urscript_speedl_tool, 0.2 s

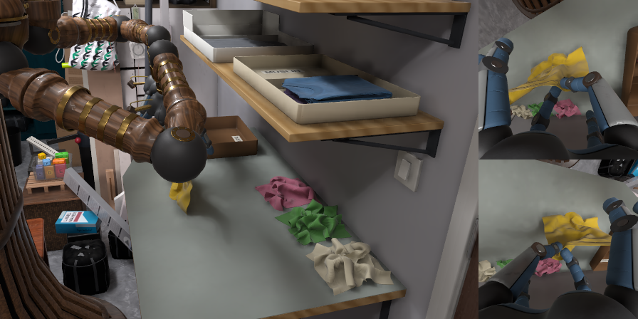R -181 509 1248, 4 97 23, 33 -23 92, 0, tips 0 -1 177, 115 0 177, 2 17 175, -116 0 177. L -226 514 1427, 11 97 -20, -64 22 74, 0, tips 0 19 175, 116 0 177, 2 -1 177, -116 0 177. Camera 1552, 1 41 91, 100 -3 0

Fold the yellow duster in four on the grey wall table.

speedl(in_tool([-0.067, 0.027, 0.065, -0.08, -0.24, -0.02]), a=5) # right
rq_move(255) # right
set_thumb([0.000, 0.000, 0.000]) # right
set_index([0.000, 0.000, 0.000]) # right
set_middle([0.000, 0.000, 0.000]) # right
set_ring([0.000, 0.000, 0.000]) # right
speedl(in_tool([-0.073, -0.027, 0.064, 0.11, -0.22, 0.06]), a=5) # left
rq_move(255) # left
set_thumb([0.000, 0.000, 0.000]) # left
set_index([0.000, 0.000, 0.000]) # left
set_middle([0.000, 0.000, 0.000]) # left
set_ring([0.000, 0.000, 0.000]) # left
